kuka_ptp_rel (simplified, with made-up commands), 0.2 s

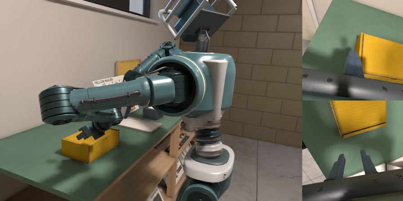R joints 112 36 -125 119 79 -62 -4, 436 -147 158, 27 -2 -96, 96 -3 27, 38. L joints 82 47 -115 131 8 -75 106, 459 152 136, 80 -6 -59, -3 -100 5, 0. Torso joints 450. Base. Camera -160 870 526, 38 -89 -24, -91 -40 5

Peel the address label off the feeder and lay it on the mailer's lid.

R: PTP_REL {A1 -1.49, A2 12.81, A3 0.39, A4 8.13, A5 -11.87, A6 -2.56, A7 -0.44}
L: PTP_REL {A1 3.94, A2 0.65, A3 2.03, A4 -3.46, A5 13.62, A6 7.38, A7 -5.44}
SET_torso({t1 1.2})
